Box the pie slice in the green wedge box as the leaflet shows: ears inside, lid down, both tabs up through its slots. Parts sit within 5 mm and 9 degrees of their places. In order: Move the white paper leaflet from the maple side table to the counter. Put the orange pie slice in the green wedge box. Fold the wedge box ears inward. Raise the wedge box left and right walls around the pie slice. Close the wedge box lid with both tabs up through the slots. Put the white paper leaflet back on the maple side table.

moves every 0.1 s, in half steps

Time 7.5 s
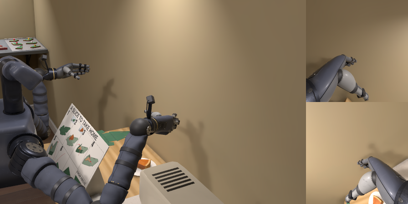C523 R517651571488517598598517509096t515488623i521606624m504606625r487607622l472604602e468691467 L419653692596512476474520406096t515512623i521394624m504394625r487393622l472396602e366734672

hold
R500498500 L500496500
R500490500e500490500 L500490500e500490500
R500480500e500480500 L500480500e500480497
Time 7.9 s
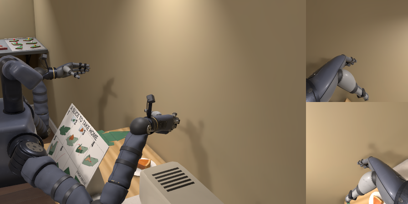C523 R517649571488517598598517509096t515488623i521606624m504606625r487607622l472604602e469690467 L419652692596512476474520406096t515512623i521394624m504394625r487393622l472396602e366733672

R498470499e498470499 L498470499e500472497
R498462499e500462500 L498462499e500464500
R500452500e502456501 L500454500e499454504
R500446500e505452504 L500446500e500448510
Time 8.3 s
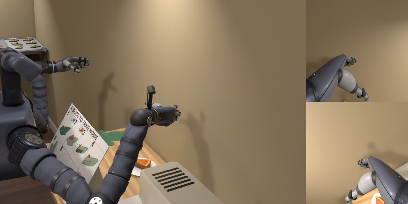C523 R517640571488517598598517509096t515488623i521606624m504606625r487607622l472604602e469683467 L419643692596512476474520406096t515512623i521394624m504394625r487393622l472396602e366725673

R500448500e503454502 L500448500e501450508
R500456500e502456501 L500456500e500456503
R500462500e498460499 L500462500e500462497
R500462500e498460499 L500462500e500462497
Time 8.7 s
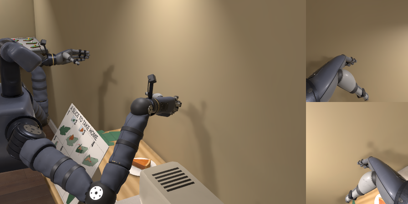C523 R517631571488517598598517509096t515488623i521606624m504606625r487607622l472604602e469673468 L419633692596512476474520406096t515512623i521394624m504394625r487393622l472396602e366715674

R500458500e500458500 L500458500e500458500
R500458500e500458500 L500458500e500460500
R500458500e500460500 L500458500e500458500
R500460500e500460500 L498460499e501460498
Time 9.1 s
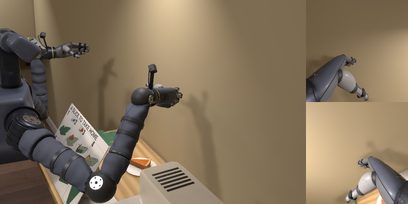C523 R517622571488517598598517509096t515488623i521606624m504606625r487607622l472604602e469664468 L419624692596512476474520406096t515512623i521394624m504394625r487393622l472396602e365706674

R500458500e500458500 L498458499e500458500
R500460500e498458499 L500458500e500460500
R498458499e500458500 L500458500e500458500
R498460499e498460499 L500460500e500460497
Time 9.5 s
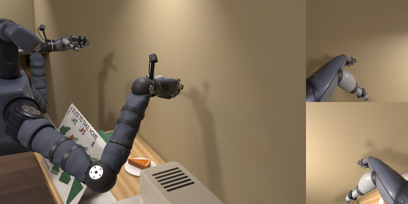C523 R517614571488517598598517509096t515488623i521606624m504606625r487607622l472604602e469655467 L419616692596512476474520406096t515512623i521394624m504394625r487393622l472396602e366697674

R500456500e500458500 L500456500e500458500
R500456500e500456500 L500456500e500458500
R500458500e500458500 L500460500e501460498
R500460500e500460500 L500460500e501460498
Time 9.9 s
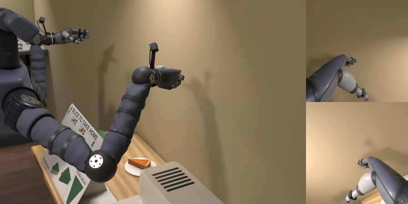C523 R517605571488517598598517509096t515488623i521606624m504606625r487607622l472604602e469646468 L419607692596512476474520406096t515512623i521394624m504394625r487393622l472396602e366688674

R500460500e500460500 L500460500e500460500
R500458500e500460500 L500458500e500460500
R500460500e498458499 L498460499e498460499
R500462500e498460499 L498462499e500462497
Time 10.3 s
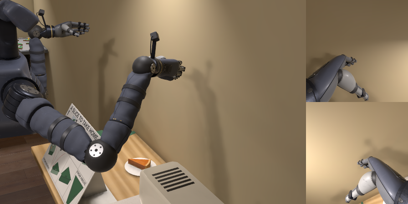C523 R517595571488517598598517509096t515488623i521606624m504606625r487607622l472604602e469637468 L419598692596512476474520406096t515512623i521394624m504394625r487393622l472396602e365679674

R498468499e497464498 L500468500e502468491
R498476499e495470496 L500476500e501476488
R500486500e497482498 L500486500e500486493
hold
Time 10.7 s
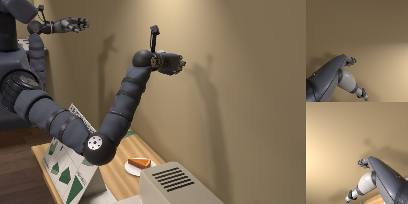C523 R517591570488517598598517509096t515488623i521606624m504606625r487607622l472604602e468631467 L419593692596512476474520406096t515512623i521394624m504394625r487393622l472396602e366674672

hold
E499500
E483503
E455508
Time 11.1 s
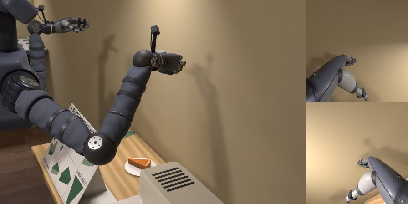C523 R517591571488517598598517509096t515488623i521606624m504606625r487607622l472604602e468631467 L419593692596512476474520406096t515512623i521394624m504394625r487393622l472396602e366674672

E424514
E406518
E408518
R500500500 E431513
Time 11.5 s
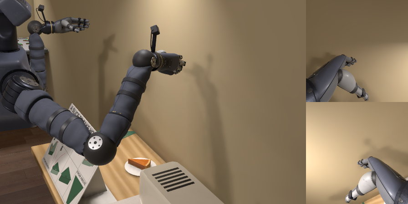C523 R517591571488517598598517509096t515488623i521606624m504606625r487607622l472604602e468631467 L419593692596512476474520406096t515512623i521394624m504394625r487393622l472396602e366674672

hold
hold
hold
hold
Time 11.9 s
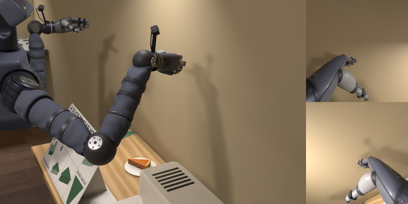C523 R517591571488517598598517509096t515488623i521606624m504606625r487607622l472604602e468631467 L419593692596512476474520406096t515512623i521394624m504394625r487393622l472396602e366673672

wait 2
R498502500t500501500i500499500m500499500r500499500
R488512502494494501500t500504501i500498501r500498500l500499501
R475526508484490500500t500513503i500492502m500494500r500495500l500496502
R458544514476484500500t500504501i500497501m500499500
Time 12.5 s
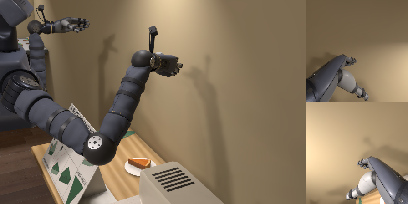C523 R514594571484522596598518512095t515493624i521602625m504604625r488604622l472603603e468631467 L419593692596512476474520406096t515512623i521394624m504394625r487393622l472396602e366673672

R445558516469478502500t500511502i500494501m500498500r500494500l500496502
R441564518465474501500t500500499i500498499m500497500r500497500l500501499
R441566520465474501500t500501499i500497499m500491500r500495500l500498501
R441566520465476501500t500499499i500497499m500495500r500495500l500495502
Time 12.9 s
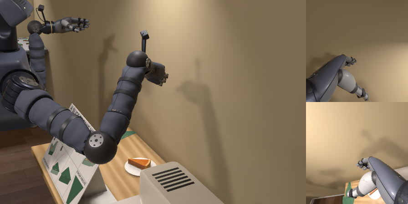C523 R500610575467546582594523525083t515498625i521596625m504597625r488597622l472599605e469630467 L419593692596512476474520406096t515512623i521394624m504394625r487393622l472396602e366673672

R439564519465476501500t500503500i500495500m500495500r500495500l501492504
R438564521464474501500t500504500i500494500m500495500r500495500
R440566522464474501500t500504500i500494500m500491500r500495500l500493503
R440566522465476501500t500504500i500494500m500495500r500495500l500497501
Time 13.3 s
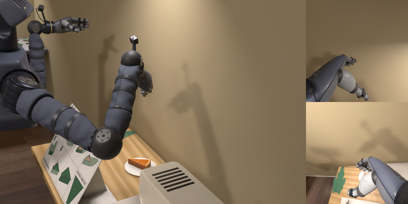C523 R486625578453565560588531535072t515503625i521589625m504590625r488591622l472591609e472630472 L419593692596512476474520406096t515512623i521394624m504394625r487393622l472396602e366673672

R440568522465476501500t500507500i500494500m500495500r500495500l500496501
R440566522465476501500t500504500i500494500m500495500r500495500l500496500
R438566521465476501500t500507500i500494500m500491500r500495500l500494500
R438568523465476501500t500503500i500495500m500495500r500495500l499496499
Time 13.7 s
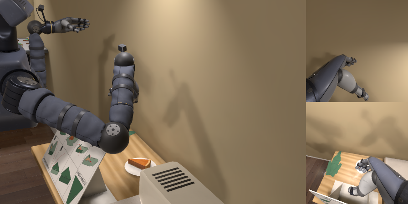C523 R474638581446576537582540540060t515508625i521582625m504584625r488585622l473583611e477631482 L419593692596512476474520406096t515512623i521394624m504394625r487393622l472396602e366673672

R440566524465476501500t500507500i500495500m500495500r500495500l499495498
R451554519471480502500t500503500i500496500m500495500r500495500l499500499
R466538511480486501500t500504500i500497500r500495500l500499500
R481520503490492501500t500504500
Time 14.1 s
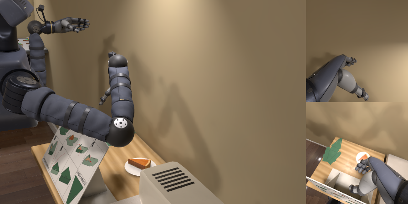C523 R463650584441580512576549542049t515513625i521577625m504577625r488579622l472580609e480632493 L419593692596512476474520406096t515512623i521394624m504394625r487393622l472396602e366673672

Rt500507499i500497500m500498500
Rt501515498i500492499m500496499
R500500500t500501500i500500501m500501500
R498500500t500498500i500501500m500499500r500498500l500498500
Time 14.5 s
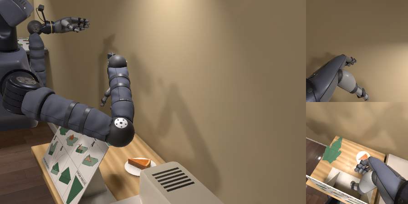C523 R463651584441580510576550543037t516522624i521573625m504575625r488577622l472579610e480632494 L419593692596512476474520406096t515512623i521394624m504394625r487393622l472396602e366673672

R488506496m500501501
R476512486t500501500i500497500m500496500r500496500l500497500
R461518476t500506500i500496500m500499500l500497500
R452524471t500502500i500498500m500497499r500497500
